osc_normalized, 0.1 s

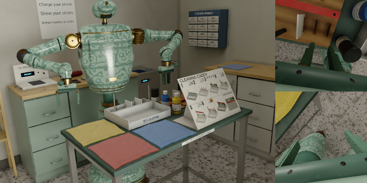R 273 -333 114, 16 -4 -99, -29 -96 -1, 110. L 275 353 154, 1 0 -100, 27 -96 0, 32. Base. Camera 1879 -486 610, -90 35 -27, 37 93 -5

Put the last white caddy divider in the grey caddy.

[0.000, 0.000, 0.000, 0.000, 0.000, 0.000, -1.00, -0.008, 0.114, -0.022, 0.001, 0.006, -0.001, 0.42, 0.000, 0.000, 0.000]
